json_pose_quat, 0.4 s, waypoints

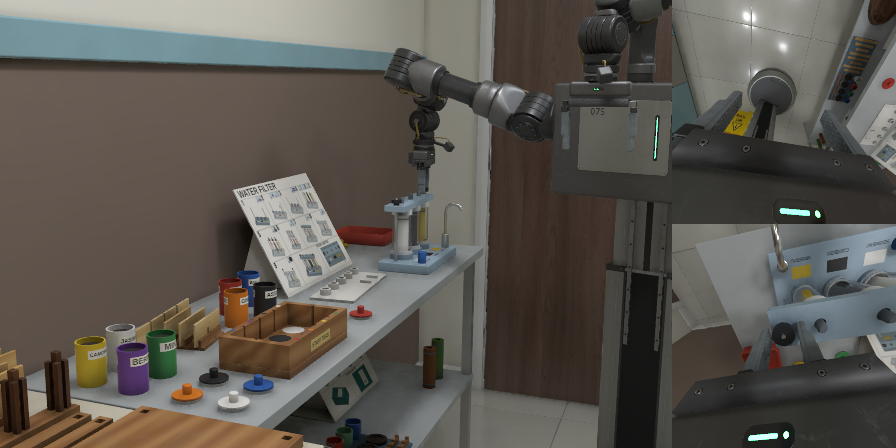R -64 -698 204, 0 0 -100, 93 37 0, 36. L 452 80 407, 0 0 -100, 26 -97 0, 110. Base. Camera 1994 758 528, -74 -65 -17, -66 75 0
{"right": {"position": [-0.064, -0.698, 0.204], "rotation": [0.001, -0.561, -0.828, 0.001], "gripper": 0.036}, "left": {"position": [0.452, 0.080, 0.407], "rotation": [0.002, -0.991, -0.131, 0.000], "gripper": 0.110}, "base": [0.000, 0.000, 0.000]}

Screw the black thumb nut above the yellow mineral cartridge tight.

{"right": {"position": [-0.065, -0.698, 0.205], "rotation": [0.002, -0.145, -0.989, 0.002]}}
